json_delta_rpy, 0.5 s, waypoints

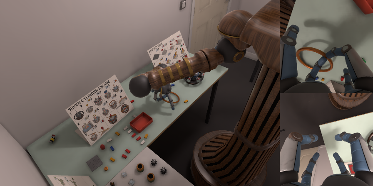R 516 -321 928, 0 0 -100, 71 70 0, 83, tips 0 -51 178, 52 0 179, 0 51 178, -52 0 179. L 462 361 852, 1 0 -100, -7 100 0, 4, tips 0 11 162, 119 0 176, 0 -12 162, -117 0 176. Base. Camera -408 981 1965, 64 -32 -70, -52 -85 -9

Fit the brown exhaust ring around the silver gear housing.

{"right": {"position": {"x": -0.1, "y": -0.1, "z": 0.0}, "thumb": {"thumb_x": 0.0, "thumb_y": 0.4, "thumb_z": 0.0}, "index": {"index_x": -0.1, "index_y": 0.0, "index_z": 0.1}, "middle": {"middle_x": 0.0, "middle_y": -0.7, "middle_z": 0.0}, "ring": {"ring_x": 0.1, "ring_y": 0.0, "ring_z": 0.1}}, "left": {"position": {"x": 19.0, "y": -70.2, "z": 94.1}, "rotation": {"roll": -5.6, "pitch": -0.1, "yaw": -0.4}, "grip": 0.00, "thumb": {"thumb_x": 0.0, "thumb_y": -6.0, "thumb_z": -4.0}, "index": {"index_x": -4.0, "index_y": 0.0, "index_z": 1.0}, "middle": {"middle_x": 0.0, "middle_y": 10.5, "middle_z": -6.8}, "ring": {"ring_x": 2.0, "ring_y": 0.0, "ring_z": 1.0}}, "base": {"forward": 0.1, "left": 0.0, "turn_left": 0.0}}
